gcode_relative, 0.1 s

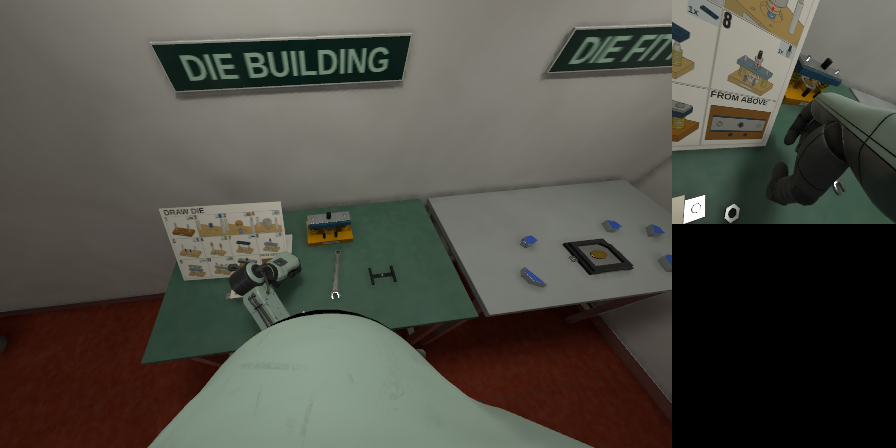R 490 141 62, 2 0 -100, 80 -61 1, 18, tips 22 28 129, 23 78 129, 8 52 89, -14 48 79. Base. Head -6 52. Camera 104 -8 846, 61 -6 -79, -10 -99 0

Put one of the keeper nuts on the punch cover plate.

G91 G1 X-14.9 Y12.4 Z-10.4 A0.1 B-0.1 C-2.6 S15.3
M100 (thumb) 0.5 3.4 -0.1
M100 (middle) 0.0 0.0 1.3
